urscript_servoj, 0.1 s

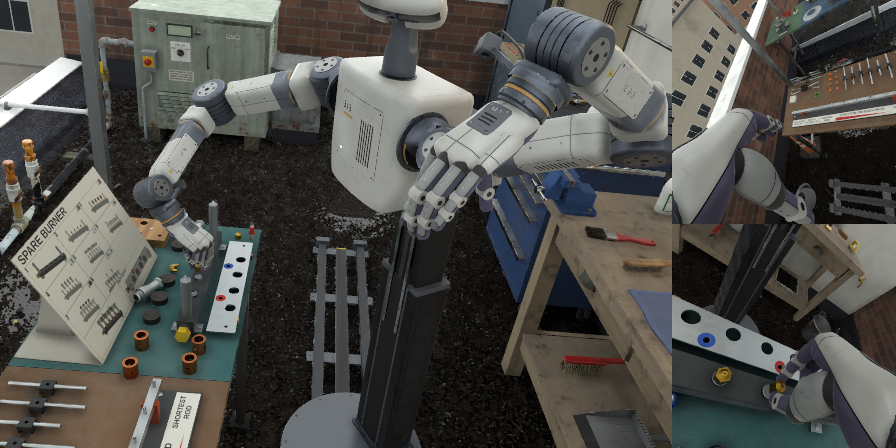R joints 61 48 -91 88 -71 73 74, 420 -208 939, 1 0 -100, -73 69 0, 4, tips 16 33 124, 16 59 126, 7 45 63, -10 43 56, -22 41 51. L joints 40 125 -14 94 125 -79 -5, 348 534 1495, 0 0 -100, -100 0 0, 96, tips 15 12 123, 21 -106 124, 4 -106 125, -13 -107 122, -28 -104 102. Torso joints 881. Base. Camera 799 984 1832, -47 -72 -52, -87 49 10
servoj([1.0623, 0.8303, -1.5821, 1.5377, -1.2408, 1.2774, 1.2979]) # right
rq_move(244) # right
set_thumb([0.016, 0.033, 0.124]) # right
set_index([0.016, 0.059, 0.126]) # right
set_middle([0.007, 0.045, 0.063]) # right
set_ring([-0.010, 0.043, 0.056]) # right
set_little([-0.022, 0.041, 0.051]) # right
servoj([0.6924, 2.1833, -0.2457, 1.6389, 2.1808, -1.3772, -0.0853]) # left
rq_move(0) # left
set_thumb([0.015, 0.012, 0.123]) # left
set_index([0.021, -0.106, 0.124]) # left
set_middle([0.004, -0.106, 0.125]) # left
set_ring([-0.013, -0.107, 0.122]) # left
set_little([-0.028, -0.104, 0.102]) # left
set_torso([0.881])
set_base([0.000, 0.000, 0.0000])

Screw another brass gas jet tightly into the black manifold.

servoj([1.0654, 0.8135, -1.5886, 1.5191, -1.2428, 1.3093, 1.2608]) # right
rq_move(255) # right
set_thumb([0.018, 0.049, 0.119]) # right
set_index([0.018, 0.044, 0.121]) # right
set_little([-0.021, 0.041, 0.051]) # right
servoj([0.6933, 2.1833, -0.2462, 1.6393, 2.1810, -1.3772, -0.0852]) # left
set_base([0.000, 0.000, 0.0001])
